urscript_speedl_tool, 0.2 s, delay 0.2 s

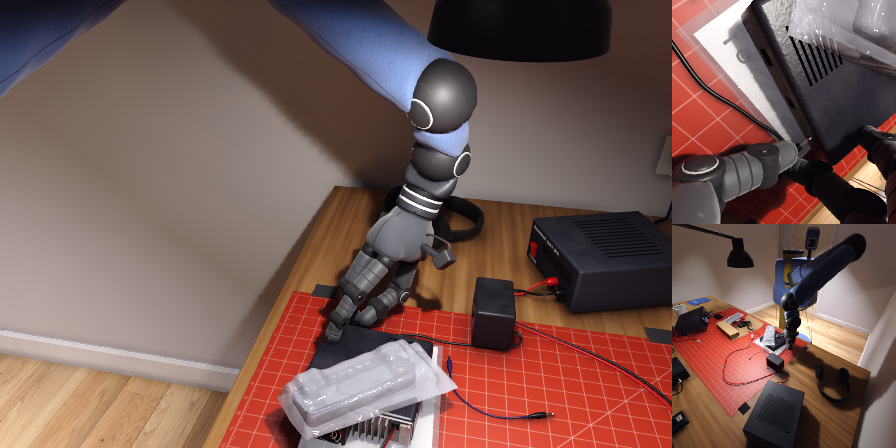R 43 538 650, -37 90 -21, -70 -43 -57, 19, tips 0 0 169, 15 76 183, -15 7 174. Camera 571, 0 50 87, 100 0 0

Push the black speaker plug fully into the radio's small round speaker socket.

speedl(in_tool([-0.003, -0.003, 0.001, -0.11, -0.40, 0.00]), a=5)
rq_move(248)
set_thumb([0.000, 0.000, 0.000])
set_index([0.000, 0.000, 0.000])
set_middle([0.000, 0.000, 0.000])
